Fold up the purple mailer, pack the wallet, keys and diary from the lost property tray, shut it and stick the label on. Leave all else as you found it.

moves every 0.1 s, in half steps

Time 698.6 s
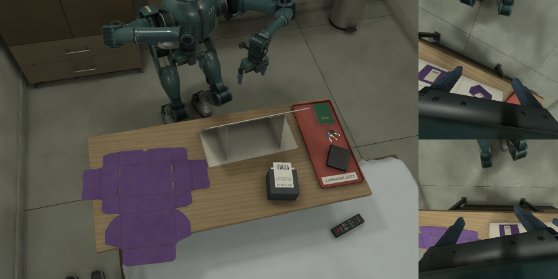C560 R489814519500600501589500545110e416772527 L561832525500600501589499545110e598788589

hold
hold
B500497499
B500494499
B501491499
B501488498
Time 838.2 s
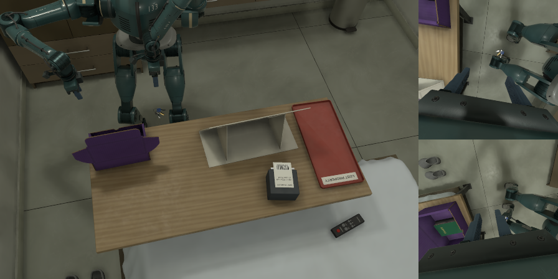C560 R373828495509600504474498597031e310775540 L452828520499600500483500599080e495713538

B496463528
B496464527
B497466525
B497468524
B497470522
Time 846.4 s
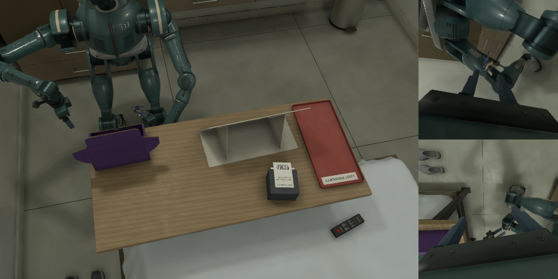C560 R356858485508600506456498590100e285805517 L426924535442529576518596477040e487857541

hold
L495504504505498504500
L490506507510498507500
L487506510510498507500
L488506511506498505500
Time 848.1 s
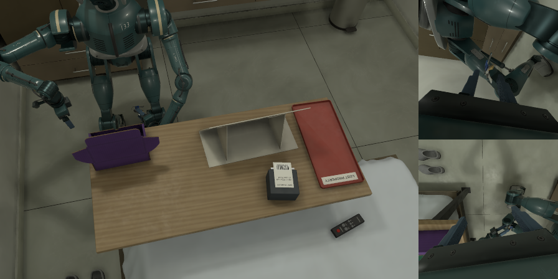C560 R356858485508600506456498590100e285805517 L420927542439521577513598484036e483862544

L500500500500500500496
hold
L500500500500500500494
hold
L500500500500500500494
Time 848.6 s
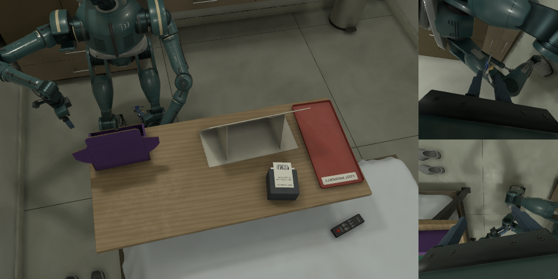C560 R356858485508600506456498590100e285805517 L420927542439521577513598484026e483862544

hold
L500500500500500500494
hold
L500500500500500500495
hold
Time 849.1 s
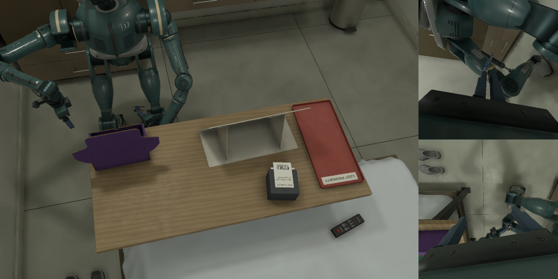C560 R356858485508600506456498590100e285805517 L420927542439521577513598484007e483862544

L500500500500500500497
hold
hold
hold
L500502500499500498497
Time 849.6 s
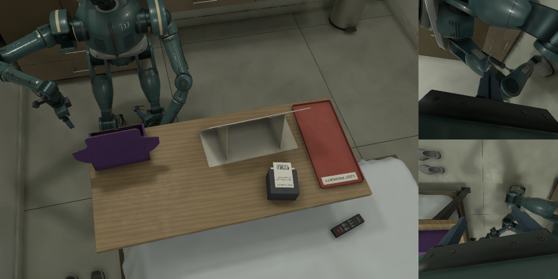C560 R356858485508600506456498590100e285805517 L420926542439520577512598484002e483863544

hold
L502506499
L502506499498500497504
hold
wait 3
L502496499495496496500
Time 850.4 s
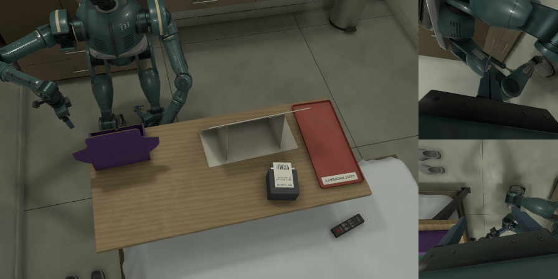C560 R356858485508600506456498590100e285805517 L420926542440519577512598485002e483863544

L502488499494492495500e540482502
L500480497495490496500e542480503
L500478500498492497500
L500486500499494498500
hold
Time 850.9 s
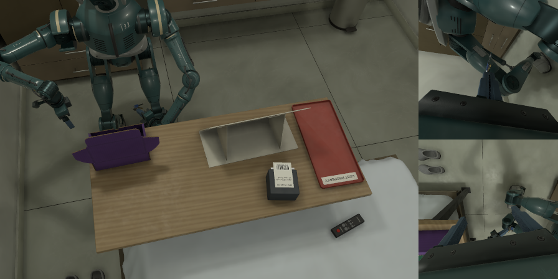C560 R356858485508600506456498590100e285805517 L420922542435525572517597482001e492858545

hold
L500500500
L502498499500498500500
L513494490496482495500
L525490481492466489500
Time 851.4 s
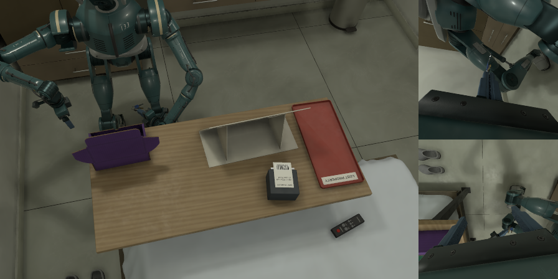C560 R356858485508600506456498590100e285805517 L422921540429528565521596482001e496858547

L532488476492460486500
L532486476492458486500
L527484477490458487500e566462547
L526480478492460486500e561458547
L524472482491466479500e554448534
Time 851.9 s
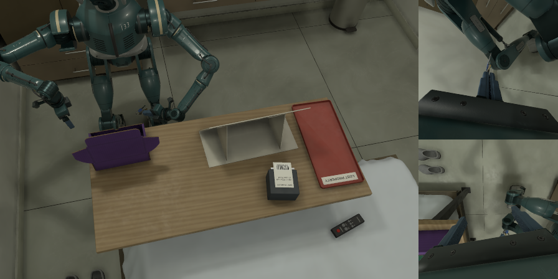C560 R356858485508600506456498590100e285805517 L429916534416544531542590486001e515848560

L519462485491472469500e551432521
L514454489492476463500e543426510
L512452489492476463500e533424500
L512450489493476465500
L509446488494476469500
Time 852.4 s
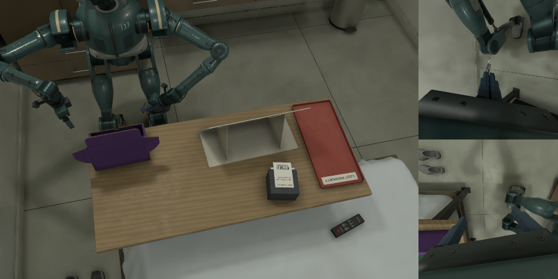C560 R356858485508600506456498590100e285805517 L433903531431572508571570493001e525828562

L504432482497478480500
L502418476500480490500
L501412474500482497500
L499408473500484500500e510458513
L498408471501484502500e505456506
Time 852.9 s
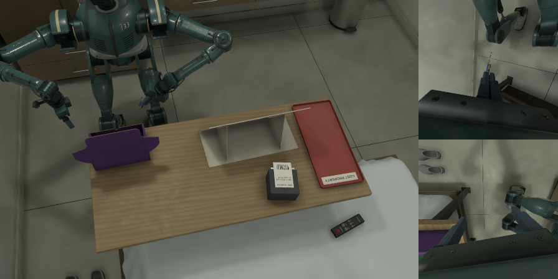C560 R356857485508600506456498590100e285805517 L434879524436577495576564506001e529814564

L497406470501484502500
L497408470500484500500
L495410466500482500500
L490416460501484502500
L486422453500484503500
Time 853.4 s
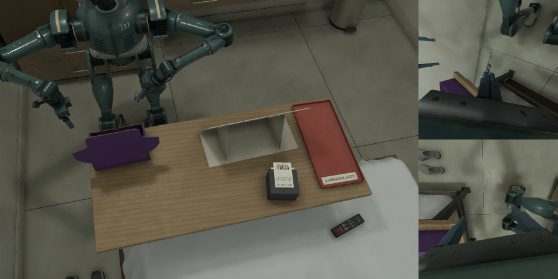C560 R356858485508600506456498590100e285805517 L432855514437576485574564518001e529804564

L482430443498484504500
L477436437498486507500e480470465
L472440431498486507500e477468460
L470444427498484507500e470474455
L470450425498484507500e468478454
